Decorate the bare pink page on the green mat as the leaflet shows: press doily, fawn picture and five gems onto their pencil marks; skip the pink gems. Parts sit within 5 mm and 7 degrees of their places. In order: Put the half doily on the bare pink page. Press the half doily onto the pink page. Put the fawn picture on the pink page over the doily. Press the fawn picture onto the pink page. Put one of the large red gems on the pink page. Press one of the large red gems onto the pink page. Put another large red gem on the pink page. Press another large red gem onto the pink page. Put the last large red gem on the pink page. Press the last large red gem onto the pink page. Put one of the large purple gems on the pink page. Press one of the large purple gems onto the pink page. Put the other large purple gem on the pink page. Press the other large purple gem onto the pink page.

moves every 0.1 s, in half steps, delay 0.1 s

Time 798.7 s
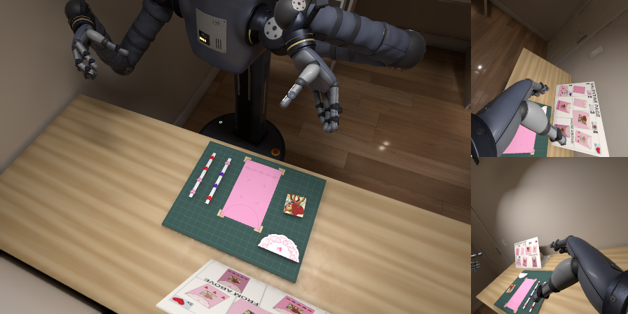C558 R411623407581535453461472412096t515488623i521606624m504606625r487607622l472604602e379688483 L533614347466535413411457517096t515512623i521394624m504394625r487393622l472396602e597618400

hold
Lm500502500
Li498500500m500519499r500511501l500502501
Li496500500m500544485r500542494l502524507
Li495500500m502554462r502563467l506554496
Lm502540457r503549448l507560468
Li498500500m502516470l505537455
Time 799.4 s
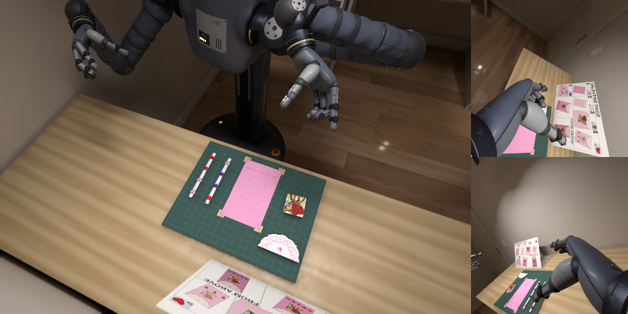C558 R411623407581535453461472412096t515488623i521606624m504606625r487607622l472604602e379688483 L533614347466535413411457517080t515512623i517394624m504440608r488439612l474425609e597618400

Lr501503481l501510466
Lm500501494l500500486
Lm500500496r500500498l500498495
R500496500 L500496500m500500497r500499496l500499497
R500488500e500488500 L500488500e500488500
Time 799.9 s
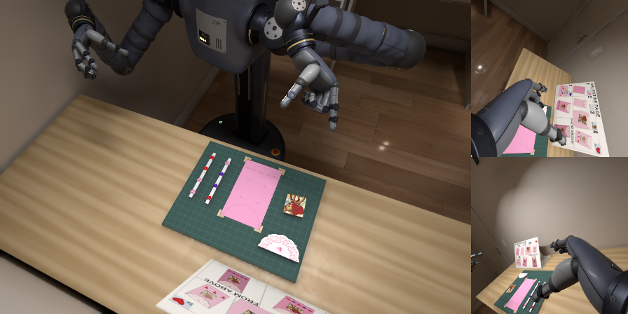C558 R411623407581535453461472412096t515488623i521606624m504606625r487607622l472604602e379688483 L533614347466535413411457517072t515512623i515395624m506457576r490460570l479462562e597618400

R500476500e502476502 L500476500r500500498e500474500
R500464502e502464502 L500464502r500500499e500462500
R500454502e498456498 L500454502e498456500
R500446500e493448493 L500444500e498450498
R500450500e495452495 L500450500e498454498
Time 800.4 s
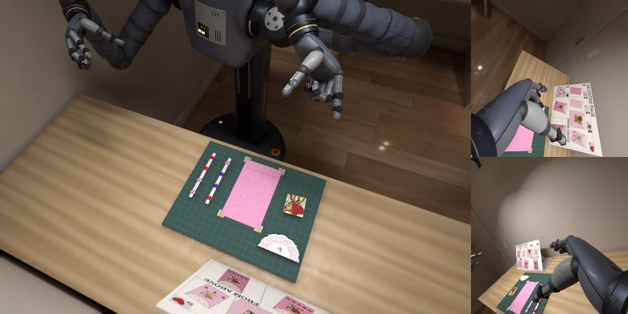C558 R411614407581535453461472412096t515488623i521606624m504606625r487607622l472604602e379681483 L533605347466535413411457517072t515512623i515394624m506456575r490460566l478461560e597611400

R500458500e498458500 L498458500e500458500
R500462500e502462502 L498464500e500462500
R500458500e500458500 L500458500e500460500
R500460500e502460500 L500458502e500460500
R500460500e502460500 L500460500e500460500
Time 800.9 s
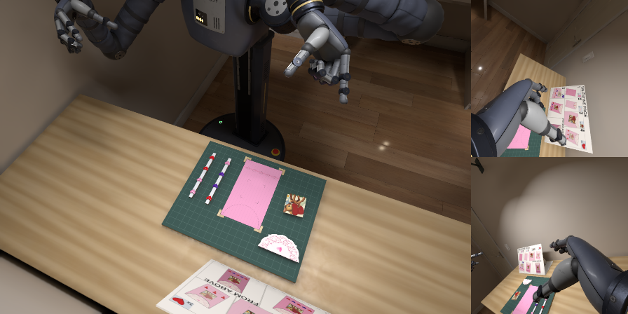C558 R411602407581535453461472412096t515488623i521606624m504606625r487607622l472604602e378669482 L533593347466535413411457517072t515512623i515394624m506456575r490460566l478461560e597599400

R500460500e502460500 L500460500e500460500
R500458500e500460500 L500460500e500460500
R500458500e500458500 L500458502e500458500
R500458502e500458500 L500456500e500458500
R500460502e500460502 L500460500e500460500
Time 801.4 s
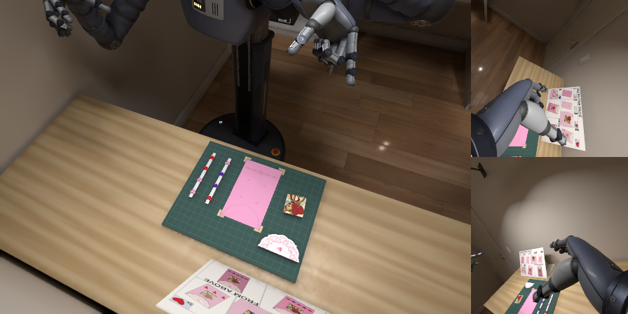C558 R411591406581535453461472412096t515488623i521606624m504606625r487607622l472604602e378657482 L533581347466535413411457517072t515512623i515394624m506456575r490460566l478461560e597587400

R500460500e500460500 L500460500e500460500
R500462500e502462500 L500462500e500460500
R500468500e505466505 L500468500e502464500
R500480500e507478507 L500480502e502476500
hold
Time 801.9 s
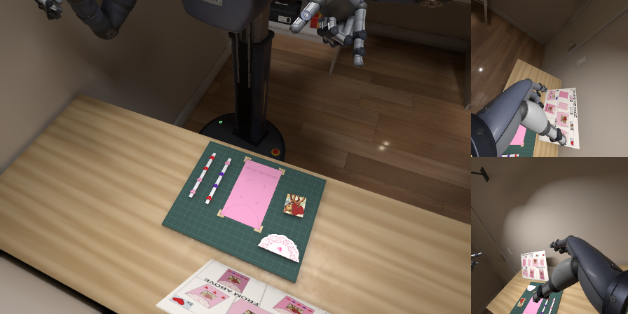C558 R411581407581535453461472412096t515488623i521606624m504606625r487607622l472604602e379647483 L533572347466535413411457517072t515512623i515394624m506456575r490460566l478461560e597577400

L500498500
hold
R500498500
hold
hold
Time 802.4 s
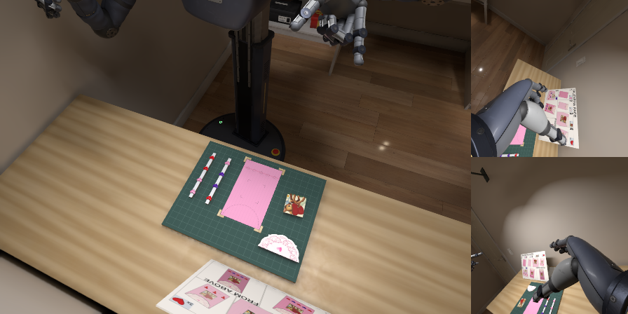C558 R411581406581535453461472412096t515488623i521606624m504606625r487607622l472604602e379646483 L533572347466535413411457517072t515512623i515394624m506456575r490460566l478461560e597576400

L498500500
L494504497504502503500
L490510497508504503500e502502498
L486516496511508506500
L480520495517510508500e498500498
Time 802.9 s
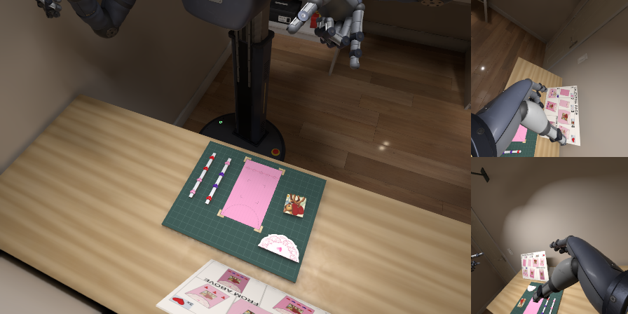C558 R411581407581535453461472412096t515488623i521606624m504606625r487607622l472604602e379646483 L532573347463538415412455518072t515512623i515394624m506456575r490460566l478461560e597576399

L475522494521510511500e497498493
L471526494522512513500e497502493
L464530495526514518500e495506491
L458532498529516520500e494506489
L453532501533518523500e494506489
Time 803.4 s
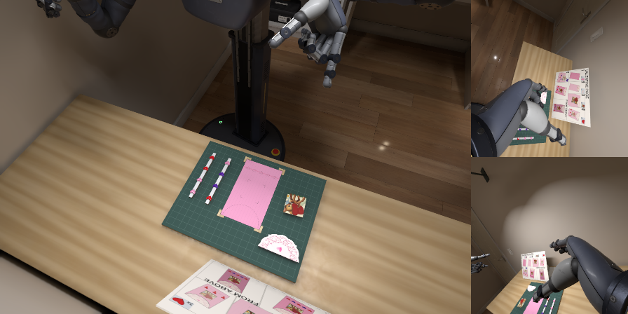C558 R411581407581535453461472412096t515488623i521606624m504606625r487607622l472604602e379646483 L523581346449549429421440516072t515512623i515394624m506456575r490460566l478461560e596577398

L449530505536518529500e494510489
L444526508540516534500e494512487
L442520510541516538500e492512487
L440512512544516543500e494516487
L437500513546514547500e490516484
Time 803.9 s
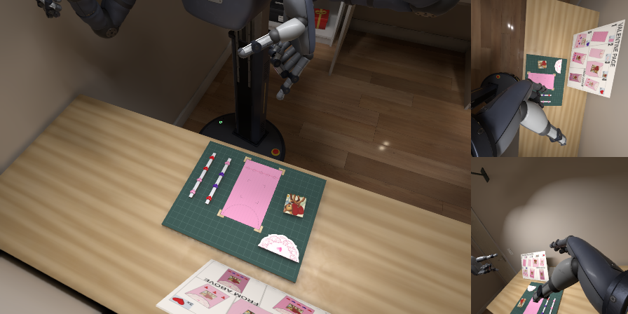C558 R411581407581535453461472412096t515488623i521606624m504606625r487607622l472604602e379646483 L507588349424549457445416501072t515512623i515394624m506456575r490460566l478461560e594579394

L438488511549510552500e490516484
L441474504551506556500e492518487
L446460494552502560500e492522487
L454448481553496564500e492526487
L465436465555490568500e494528489
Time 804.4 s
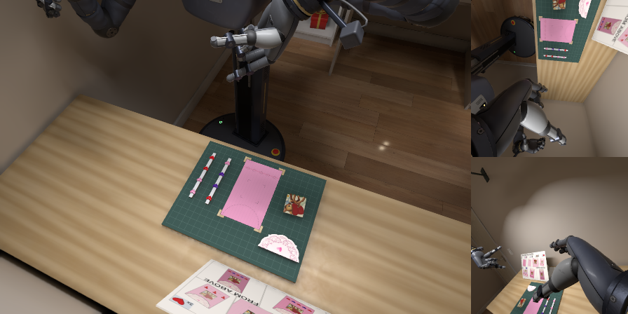C558 R411581407581535453461472412096t515488623i521606624m504606625r487607622l472604602e379646483 L491581350404519478491409460072t515512623i515394624m506456575r490460566l478461560e592583391

L479428447558486571500e494530489
L494430430560482571500e490536486
Re500500498 L499446433569482569500e492548489
L490478456581492566500e491568493
L484508482596502564500e488594498
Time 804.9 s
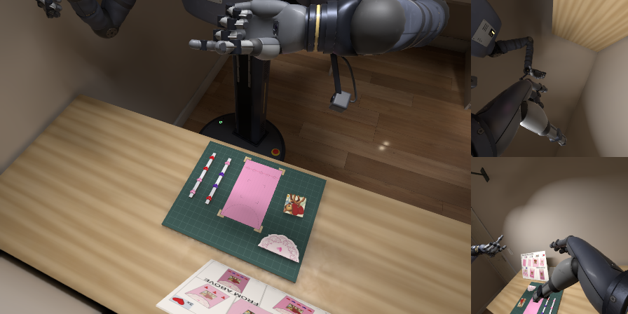C558 R411581407581535453461472412096t515488623i521606624m504606625r487607622l472604602e379646483 L487563335411475461546459421072t515512623i515394624m506456575r490460566l478461560e591591388

L487528492604508561500e487608508
L497542492609510554500e493602523
L503554492613512546500e499586534
L503566496616514539500e504568541
L502578498617516533500e509556548
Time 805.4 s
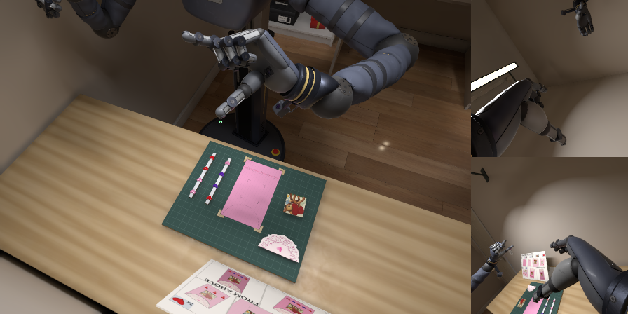C558 R411581406581535453461472412096t515488623i521606624m504606625r487607622l472604602e379646483 L486572331420480443539556426072t515512623i515394624m506456575r490460566l478461560e589614392

L504588503615516529500e513548552
L505598505615516527500e514542557
L511610492609506518500e510536554
L518614462587490498500e503532539
L525610441563480481500e495528520
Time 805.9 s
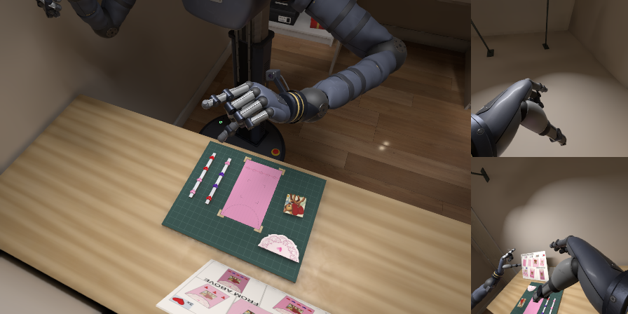C558 R411581407581535453461472412096t515488623i521606624m504606625r487607622l472604602e379646483 L488602330415523453512596524072t515512623i515394624m506456575r490460566l478461560e592626406

L529604439551480471500e491524509
L529604452545484468500e487524506
L528602472543490468500e485524506
L526600488543494470500e485526506
L524592501542500474500e485524504
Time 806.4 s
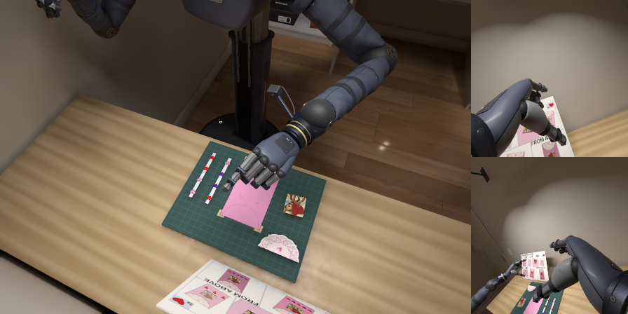C558 R411581407581535453461472412096t515488623i521606624m504606625r487607622l472604602e379646483 L496632318432563462528570566072t515512623i515394624m506456575r490460566l478461560e589633409

L520586513540506477500e485522504
L519574523537508479500e487518504
L520560527537508483500e489518505
L529544526536506489500e489518506
L535530523533502497500e490516511
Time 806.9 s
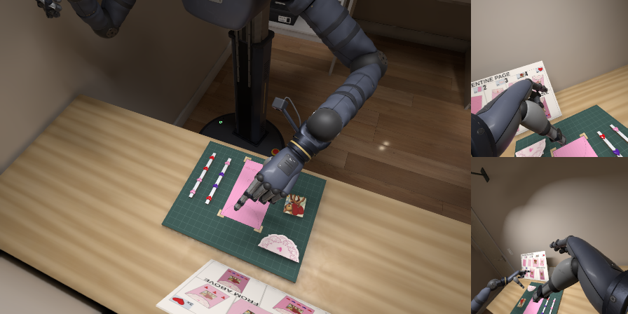C558 R411581407581535453461472412096t515488623i521606624m504606625r487607622l472604602e379646483 L502653324444583492542536583072t515512623i515394624m506456575r490460566l478461560e586639410

L540520520530498500500e494516515
L542514520528496500500e494516515
L540510520526496502500e492516513
L534508519524498503500e494512511
L527506520522500503500e495510509
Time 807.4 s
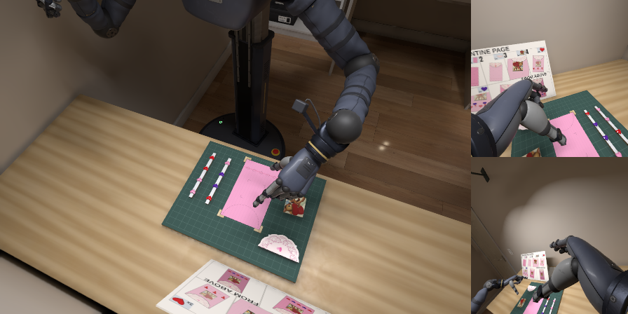C558 R411581407581535453461472412096t515488623i521606624m504606625r487607622l472604602e379646483 L513658330443581513540513591072t515512623i515394624m506456575r490460566l478461560e584643415

L524504518518500503500e495508509
L520502515514498502500e497506508
L516502512512500502500e497506506
L513502510508500501500e497504504
L507500505504500501500
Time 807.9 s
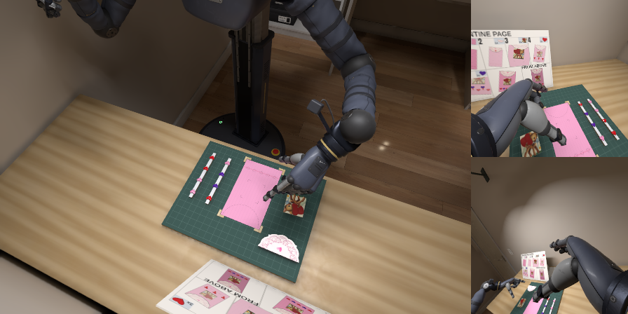C558 R411581407581535453461472412096t515488623i521606624m504606625r487607622l472604602e379646483 L518658335441577524539501592072t515512623i515394624m506456575r490460566l478461560e582646417

hold
hold
L503518478t500498500i500501500
L507538454t500490502i500509502
L511554435t500487501i500512501
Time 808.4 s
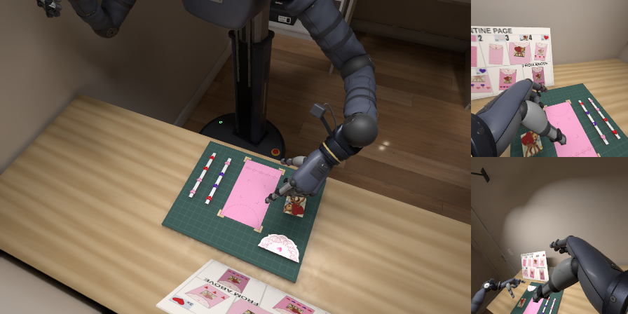C558 R411581407581535453461472412096t515488623i521606624m504606625r487607622l472604602e379646483 L519661332441577525539500592069t515510623i515396624m506456575r490460566l478461560e582646416

L513564423500500500500t500486501i500515501
L514568417t500495501i500505501l501500499
L514568419t501479500i501521500m500500497r500500498l501500498
L513570427t500498500i500502500m500500499r500500499l501500500
L509570437t501483498i501517498m500500498r500500498l500500499
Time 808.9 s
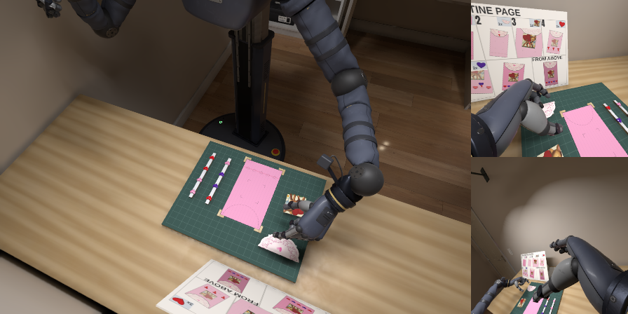C558 R411581407581535453461472412096t515488623i521606624m504606625r487607622l472604602e379646483 L523676314441576526540500592043t515493626i516414627m506456574r490460566l479461559e573646401

L506562458t499505499i499494499m500500502r500500501l500500501
L503548478t499506499i499493499
L501526492t499510500i499489500
L501510496
hold
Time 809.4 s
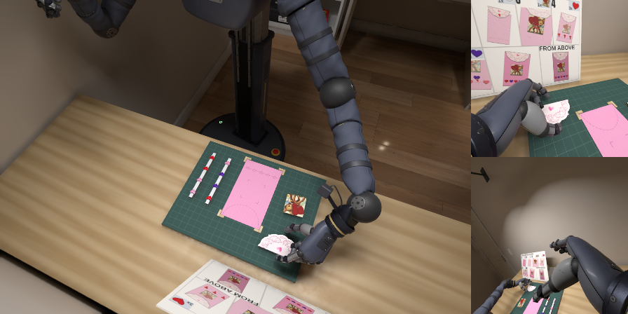C558 R411581407581535453461472412096t515488623i521606624m504606625r487607622l472604602e379646483 L524691304441576525539500592043t515493624i515413625m506456575r490460566l479461560e563645391

hold
hold
hold
L500506500
L502514500
L500518500
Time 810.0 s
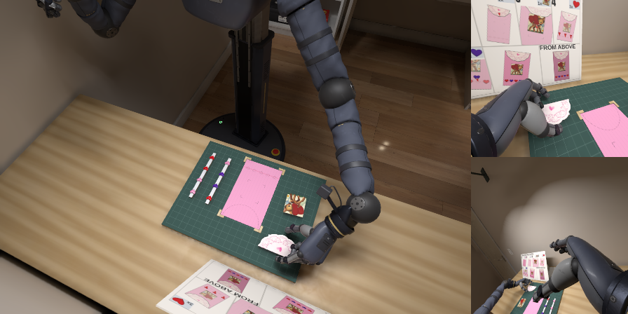C558 R411581407581535453461472412096t515488623i521606624m504606625r487607622l472604602e379646483 L525692304441577525539500592044t515494625i515413625m506456575r490460566l479461560e562645391

L500516500t500496500i500504500
L500510500t500495500i500505500
Li500505500
L500500500t500496500i500505500
Lt500497500i500505500
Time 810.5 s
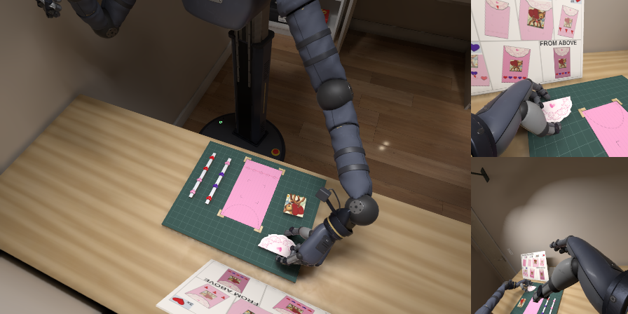C558 R411581407581535453461472412096t515488623i521606624m504606625r487607622l472604602e379646483 L525695304441577525539500592037t515489625i515418625m506456575r490460566l479461560e561645390

Lt500497500i500505500
Lt500497500i500505500
Lt500501500i500505500
Li500505500
Lt500496500i500503500m500500499
Lt501492499i501507499m500500497r500500498l500500498
Lr500500497
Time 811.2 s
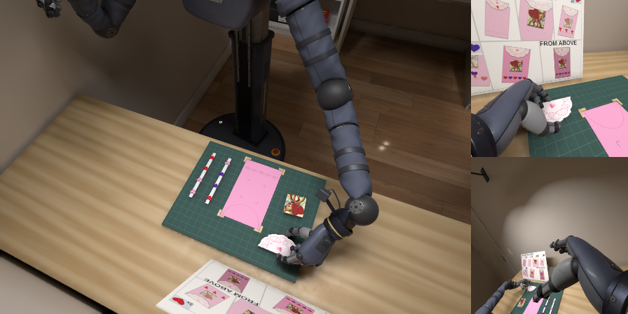C558 R411581407581535453461472412096t515488623i521606624m504606625r487607622l472604602e379646483 L525695303441577525539500592032t515487625i515425626m506456574r490460566l479461560e561645390

Lt500492499i500508498m500500497l500500497
Lt500492499i500507499m500500497r500500497
Lt499493499i500507499m500500497r500500497l501499498
Lt500493499i501508499m500500497r500500497l501499498
L500496500t500491499i501509498m500500497r500500497l500499498
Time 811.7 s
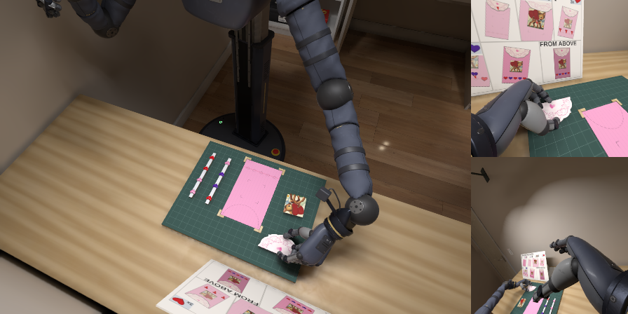C558 R411581407581535453461472412096t515488623i521606624m504606625r487607622l472604602e379646483 L525694303441577525539500592022t516480624i515430625m506456569r490460562l479460556e561645390

L497488504m500500497l500500498
L486478514t500493499i501508498m500500497r500499497l500500498
L472476526t500497500i500504500l500499498
L456478542t500498500i500502500m500499499r499498499
L444482553t500497499i500503499m500499501
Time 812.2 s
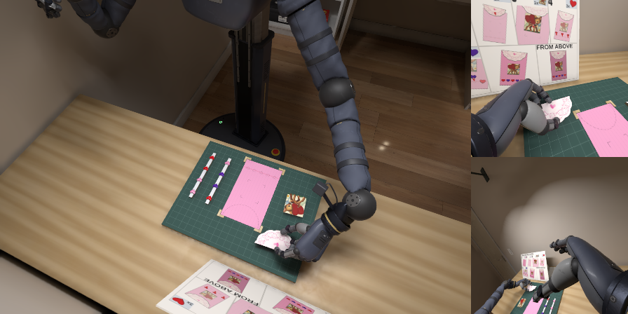C558 R411581406581535453461472412096t515488623i521606624m504606625r487607622l472604602e379646483 L522691306441577525539500592022t516480624i516431625m506456565r491459558l479459553e563647394

L439490558t500495499i501504499m500500501
L439500558t500494499i501506499m500500499
L442510554t500493499i501507499r500499499
L447518549t500492499i500508498l500500499
L460520537t500493499i500507498m500499499
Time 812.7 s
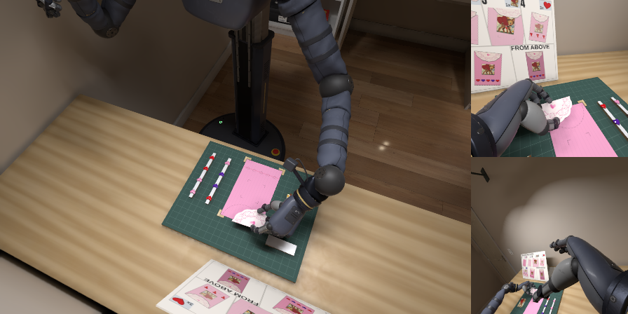C558 R411581407581535453461472412096t515488623i521606624m504606625r487607622l472604602e379646483 L506689321441577525539500592022t516480624i516431625m506455564r490458557l478459552e566654407

L474518525t500497499i500503499
L486512512t500498500i501502500m500500501r500501501l501500501
L495506505m500501502
Li500502500m500501503r500501502l501501502
hold
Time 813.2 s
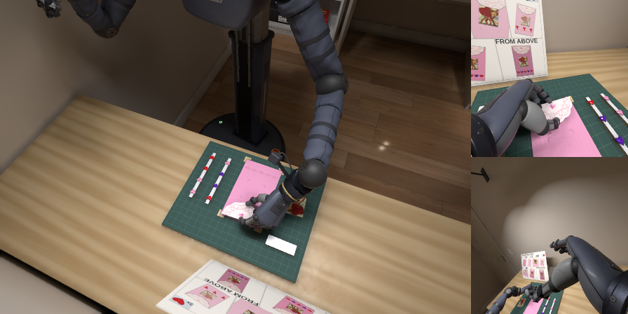C558 R411581407581535453461472412096t515488623i521606624m504606625r487607622l472604602e379646483 L499693327441577525539500592022t516480624i516431625m506455564r490458557l479459552e565656411

hold
L500506498500504500500
L500514498500508500500
L500514498
L502510500m500500501r500500501l500500501
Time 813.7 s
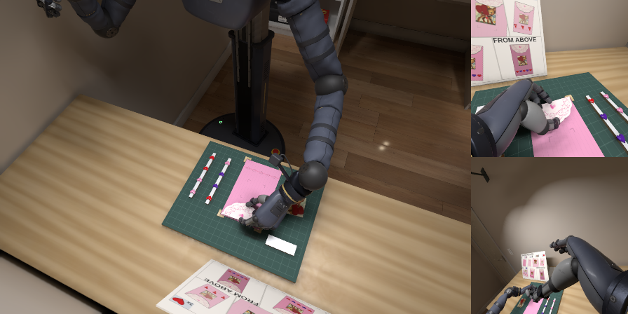C558 R411581407581535453461472412096t515488623i521606624m504606625r487607622l472604602e379646483 L499695327442577527542500591022t516480624i515431625m506456566r490458559l479460553e564656410

Lt500501500i500498500m500500502r500500502
L500502502t499505500i500491500m500501505r500500503l501502503
Lt499509500i500487500m500500504r500499504l501502503
Lt499509500i500489500m500500506l501502503
L500502500t499508500r500500502l500500502
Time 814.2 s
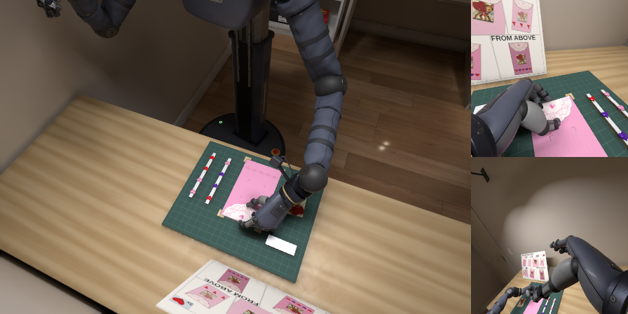C558 R411581407581535453461472412096t515488623i521606624m504606625r487607622l472604602e379646483 L500696327442577527542500591029t516483624i515423625m506457571r490458562l479461556e564657410

Lt498506500
Lt498505500r500501501l500499501
hold
Lt497503500r500501501l500499501
Lt497502500r500501501l500500501
hold
Lt497501500
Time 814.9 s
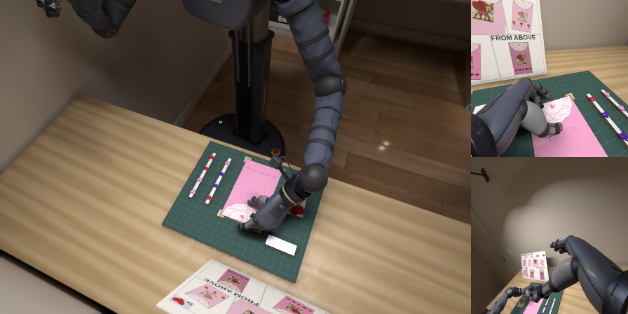C558 R411581407581535453461472412096t515488623i521606624m504606625r487607622l472604602e379646483 L500696327442577527542500591040t516491624i515417625m506456575r490459566l479461560e564656410

Lt497502500i500498500
L501492504496492501500
L501482504493486503500
L493478495489490506500t499500500
L482482481485496506500t501498500
L478492469485500506500t502498500
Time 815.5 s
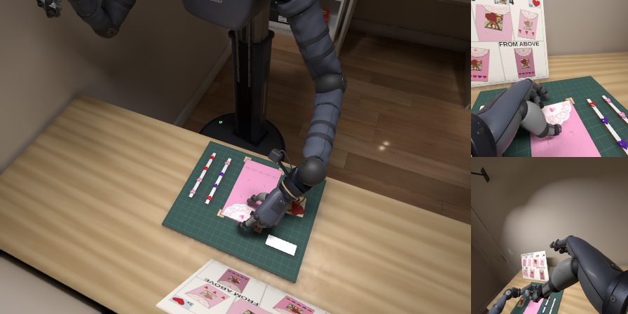C558 R411581407581535453461472412096t515488623i521606624m504606625r487607622l472604602e379646483 L499693326438576519536506593042t513493624i515415625m506456575r490460566l479461560e565658414

L479502463489500505500
L488508474493500503500
L495510491
L500516500
L502520502
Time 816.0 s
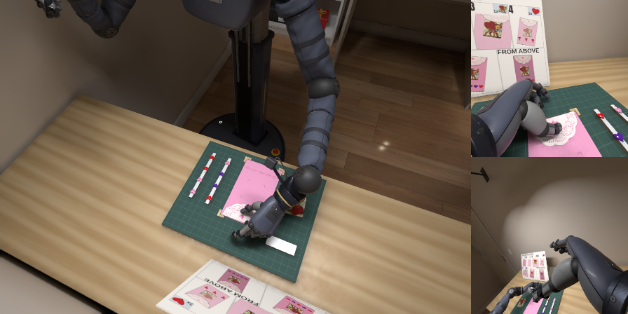C558 R411581406581535453461472412096t515488623i521606624m504606625r487607622l472604602e379646483 L495694320436576513536514592040t515491624i515415625m506456575r490460566l479461560e559659410

hold
L498514502t496500500
L496514501t495501500
Lt494501500
Lt493500500
Lt492501500
L495510503t491503500i500498500
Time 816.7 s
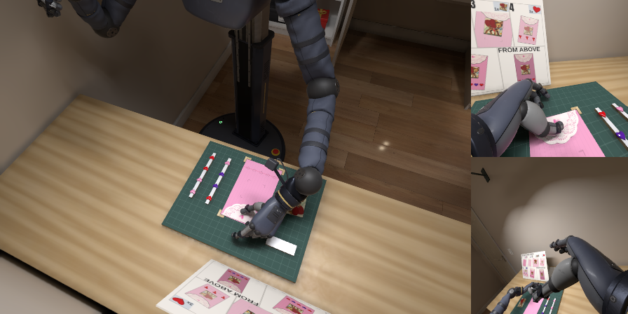C558 R411581407581535453461472412096t515488623i521606624m504606625r487607622l472604602e379646483 L496695319436576514536514592040t519490624i515415625m506456575r490460566l479461560e559659410

L495496503t490503499
L501482504t490506499i499497500
L525476508500498498500t492510499i499495500
L550476515504496499500t501507500i500495500
L573482525506496499500t505502501
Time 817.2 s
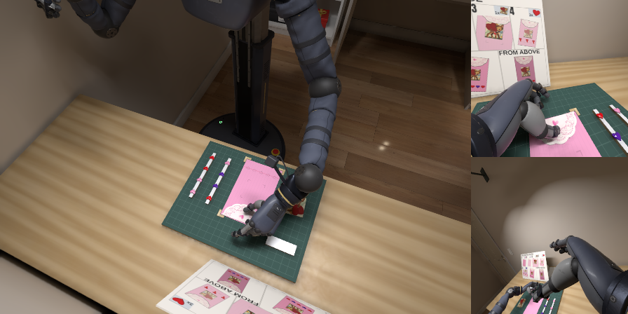C558 R411581406581535453461472412096t515488623i521606624m504606625r487607622l472604602e379646483 L496692320436576514536513592045t510494624i515413625m506456575r490460566l479461560e562658411

L589488529508498499500t506499501
L595494528508498497500
L595500528508496497500
L591504529508496497500
L585508528508496497500
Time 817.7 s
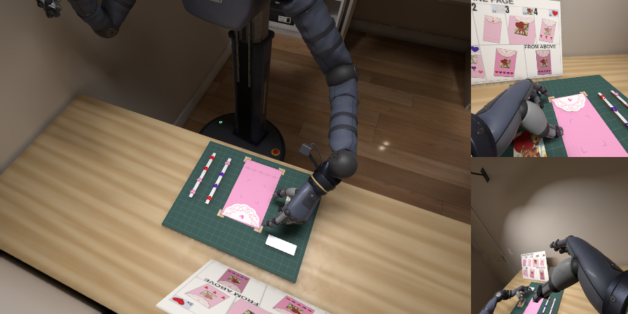C558 R411581407581535453461472412096t515488623i521606624m504606625r487607622l472604602e379646483 L520689328438576517532506595051t515498625i515408625m506456575r490460566l479461560e575653420

L566510522507498497500
L545510512504498499500
L525506506504498499500
L510504503
hold
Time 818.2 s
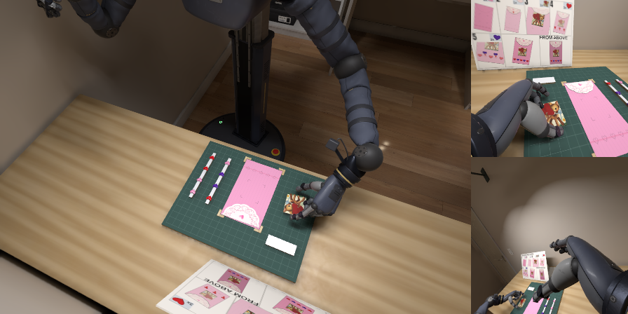C558 R411581407581535453461472412096t515488623i521606624m504606625r487607622l472604602e379646483 L536691333438576519529500596051t515498625i515408625m506456575r490460566l479461560e580651425

hold
hold
L500506500
L500514500
L500518500
L500516500t500497500i500505500
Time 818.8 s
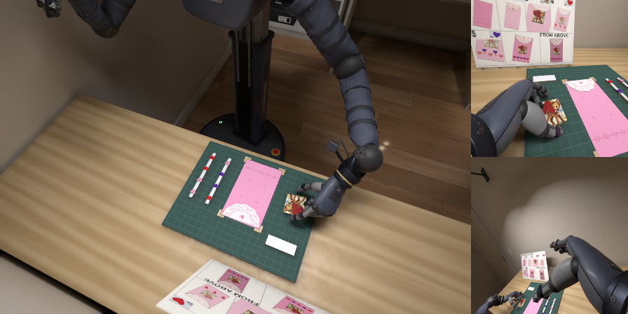C558 R411581407581535453461472412096t515488623i521606624m504606625r487607622l472604602e379646483 L536693333439576519530499596051t515498625i515408625m506456575r490460566l479461560e580651425

L500510500t500496500i500506500
L500506500t500496500i500506500
Lt500496500i500506500
Lt500496500i500505500
Li500505500
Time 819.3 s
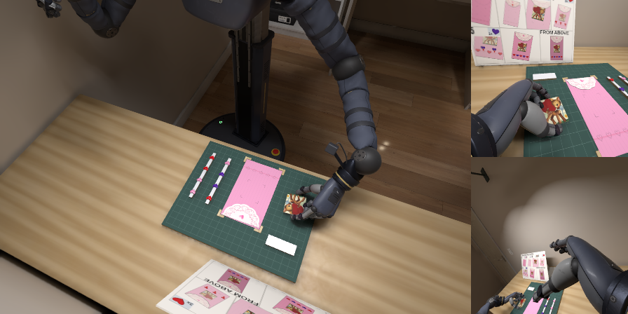C558 R411581407581535453461472412096t515488623i521606624m504606625r487607622l472604602e379646483 L536695333439576519530499596043t515494625i515416625m506456575r490460566l479461560e579652425

Lt500499500i500503500m500500499
Lt500494500i500507500m500500498r500500499l500499499
Lt501490500i501511500m500500497r500500497l501500497
Lt501489500i501511499m500500497l501500497
Lt500488500i501512499m500500497r500500497l501499497
Lt499492499i500508499m500500497r500500497l501500497
Lt499493499i500507499m500500497l500500498
Lt499493499i500508499m500500497r500500497l500500498
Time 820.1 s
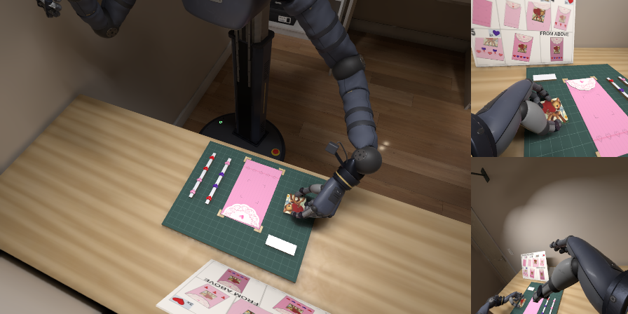C558 R411581407581535453461472412096t515488623i521606624m504606625r487607622l472604602e379646483 L536694333438576519529500596030t517485625i516425625m506456570r490460561l479460555e579651425

Lt499492499i500509499m500500497
L502504502t499490499i501510499m500500497r500499498l500499498
L502498502
L497490504500502500500m500499498r499499498
L476478511500504500500i500511498m500499498l500499499
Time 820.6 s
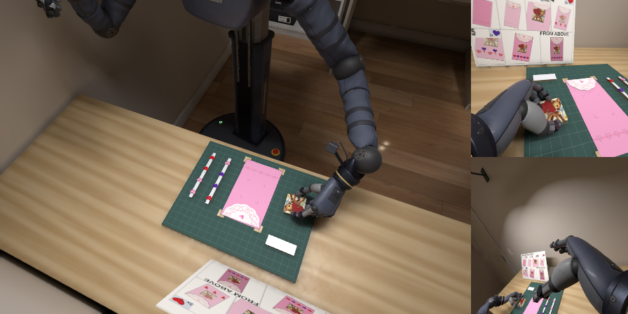C558 R411581407581535453461472412096t515488623i521606624m504606625r487607622l472604602e379646483 L536694333438576519529500596030t516485624i516425625m506456565r490459558l479460553e579651425

L453472519500506500500
L427478530500506500500r500499499l500499499
L410486536500508500500
L406500537500508500500
L412514534500508500500
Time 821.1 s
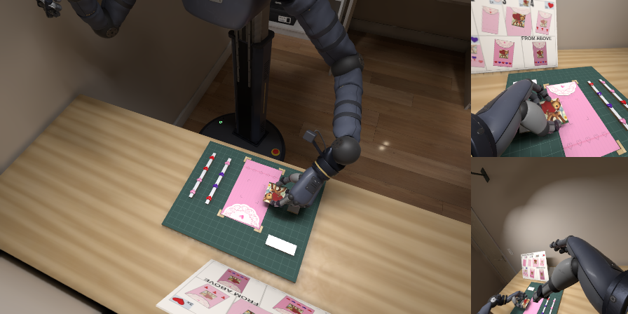C558 R411581407581535453461472412096t515488623i521606624m504606625r487607622l472604602e379646483 L519689340440577523535500594030t516485624i515425625m506455563r490458556l478458551e579652428

L434520525500506502500
L457520516500506502500
L478514509
L491506505
hold
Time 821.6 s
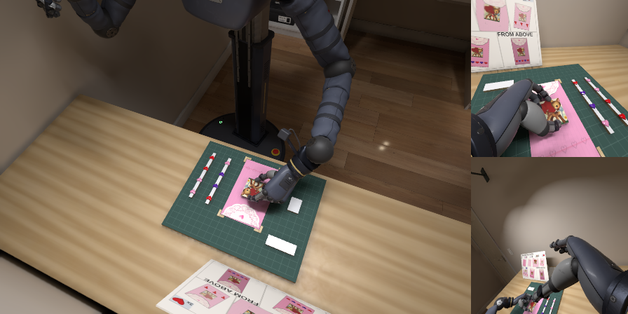C558 R411581407581535453461472412096t515488623i521606624m504606625r487607622l472604602e379646483 L506694345441576526540500592030t516485624i515425625m506455563r490458556l478458551e574656428

L500500500
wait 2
L500508500
L500514500500498500500
L500514500
L500508500t500491499i501510498r500499499
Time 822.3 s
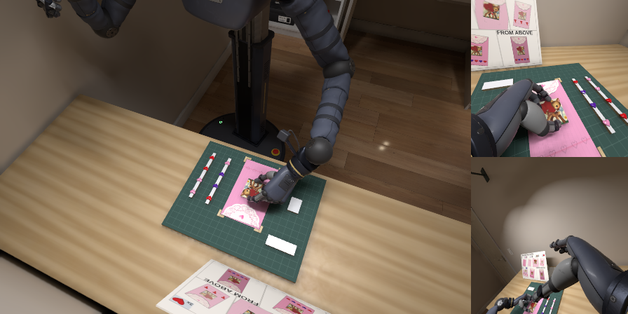C558 R411581407581535453461472412096t515488623i521606624m504606625r487607622l472604602e379646483 L506695345441576525539500592030t516485624i515425625m506455563r490458556l478458551e573657429

L500504500t500494499i501505499m500501502r500500501l500501501
Lt499501500i500496500m500501507r500501504l501502505
Lt499506500i500490500r500501506
Lt498507500i499488500m500500506r500501505l501501506
Lt498508500i499489500m500500505r500500502
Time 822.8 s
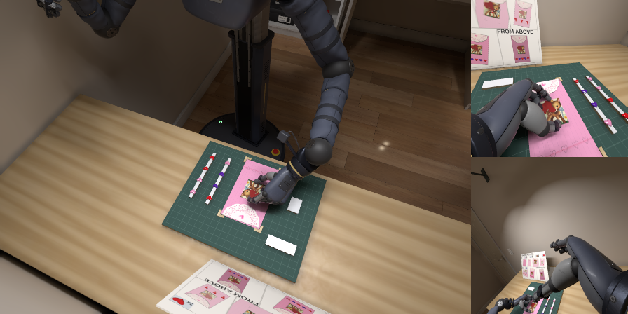C558 R411581407581535453461472412096t515488623i521606624m504606625r487607622l472604602e379646483 L506696345440576525539500592030t516486624i516424625m506456568r490458559l478460554e573657429

Lt498507500i499493500r500500502l500501502
Lr500500502l500500502
Lt498504500r500500502l500500501
Lt498501500i500499500r500501502
Lt499494500i500505500m500500499r500501501l500500499
